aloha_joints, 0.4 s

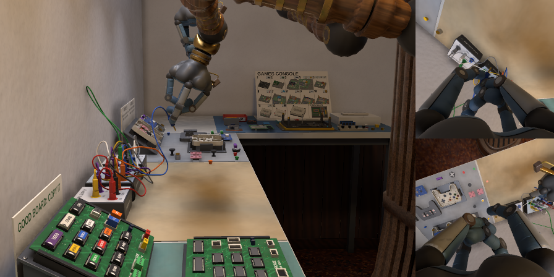R joints 86 105 -73 107 118 -101 1, 519 -498 367, -6 14 -99, 90 43 0, 0, tips 0 21 148, 20 0 179, 0 -24 106, -20 0 179. L joints -2 105 -102 102 78 -81 105, 595 -225 187, 42 0 -91, -91 2 -42, 0, tips 0 -20 151, 12 0 175, 0 24 107, -13 0 175. Torso joints 302. Base. Camera 581 1174 383, -6 -98 -18, -100 6 0
[-0.040, 1.836, -1.775, 1.783, 1.363, -1.419, 1.836, 0.00, 0.000, -0.020, 0.151, 0.012, 0.000, 0.175, 0.000, 0.024, 0.107, -0.013, 0.000, 0.175, 1.500, 1.832, -1.277, 1.863, 2.059, -1.761, 0.016, 0.00, 0.000, 0.021, 0.148, 0.020, 0.000, 0.179, 0.000, -0.024, 0.106, -0.020, 0.000, 0.179, 0.302, 0.000, 0.000, 0.000]

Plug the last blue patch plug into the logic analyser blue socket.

[-0.011, 1.839, -1.851, 1.829, 1.077, -1.286, 1.752, 0.00, 0.000, -0.026, 0.144, -0.007, 0.000, 0.163, 0.000, 0.025, 0.112, 0.005, 0.000, 0.163, 1.500, 1.831, -1.278, 1.863, 2.059, -1.761, 0.016, 0.00, 0.000, 0.026, 0.142, 0.019, 0.001, 0.178, 0.000, -0.026, 0.113, -0.020, 0.000, 0.178, 0.302, 0.000, 0.000, 0.000]
